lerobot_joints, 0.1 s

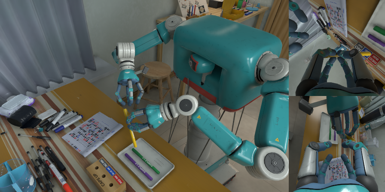R joints 59 34 -35 112 64 -72 93, 491 -12 173, 33 69 -64, 92 -39 6, 38, tips 0 -26 123, 25 0 122, 0 25 123, -26 0 123. L joints 50 40 -42 121 28 -61 52, 537 65 147, 72 -53 -44, -47 9 -88, 8, tips 0 10 120, 11 0 121, 0 -11 121, -11 0 122. Torso joints 325. Base. Camera 787 529 680, -44 -66 -61, -83 55 0
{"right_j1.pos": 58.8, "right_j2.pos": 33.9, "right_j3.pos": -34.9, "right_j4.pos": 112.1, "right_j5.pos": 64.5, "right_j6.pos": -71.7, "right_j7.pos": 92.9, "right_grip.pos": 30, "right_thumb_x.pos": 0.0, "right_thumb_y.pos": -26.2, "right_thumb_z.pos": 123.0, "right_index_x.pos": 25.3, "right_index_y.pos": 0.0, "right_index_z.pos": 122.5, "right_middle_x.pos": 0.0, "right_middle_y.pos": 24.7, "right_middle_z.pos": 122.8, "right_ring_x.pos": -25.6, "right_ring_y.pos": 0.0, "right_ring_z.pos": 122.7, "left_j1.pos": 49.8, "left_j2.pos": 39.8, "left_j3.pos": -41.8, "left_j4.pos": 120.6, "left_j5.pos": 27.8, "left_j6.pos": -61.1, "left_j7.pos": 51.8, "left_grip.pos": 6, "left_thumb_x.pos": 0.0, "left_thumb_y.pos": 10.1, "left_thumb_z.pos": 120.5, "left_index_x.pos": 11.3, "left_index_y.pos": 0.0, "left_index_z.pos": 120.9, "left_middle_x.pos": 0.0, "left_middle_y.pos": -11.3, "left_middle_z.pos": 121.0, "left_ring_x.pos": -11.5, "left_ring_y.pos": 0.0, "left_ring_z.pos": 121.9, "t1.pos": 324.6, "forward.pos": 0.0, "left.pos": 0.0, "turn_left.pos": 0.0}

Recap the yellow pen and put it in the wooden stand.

{"right_j1.pos": 59.1, "right_j2.pos": 34.7, "right_j3.pos": -33.5, "right_j4.pos": 110.4, "right_j5.pos": 69.9, "right_j6.pos": -72.0, "right_j7.pos": 88.9, "right_grip.pos": 30, "right_thumb_x.pos": 0.0, "right_thumb_y.pos": -25.8, "right_thumb_z.pos": 123.0, "right_index_x.pos": 25.9, "right_index_y.pos": 0.0, "right_index_z.pos": 123.0, "right_middle_x.pos": 0.0, "right_middle_y.pos": 25.4, "right_middle_z.pos": 122.5, "right_ring_x.pos": -25.9, "right_ring_y.pos": 0.0, "right_ring_z.pos": 122.8, "left_j1.pos": 42.7, "left_j2.pos": 30.5, "left_j3.pos": -34.6, "left_j4.pos": 117.7, "left_j5.pos": 6.9, "left_j6.pos": -63.5, "left_j7.pos": 66.9, "left_grip.pos": 0, "left_thumb_x.pos": 0.0, "left_thumb_y.pos": -16.1, "left_thumb_z.pos": 98.2, "left_index_x.pos": -25.5, "left_index_y.pos": 0.0, "left_index_z.pos": 84.8, "left_middle_x.pos": 0.0, "left_middle_y.pos": 25.0, "left_middle_z.pos": 84.9, "left_ring_x.pos": 26.8, "left_ring_y.pos": 0.0, "left_ring_z.pos": 82.8, "t1.pos": 324.6, "forward.pos": -0.2, "left.pos": 0.0, "turn_left.pos": 0.0}
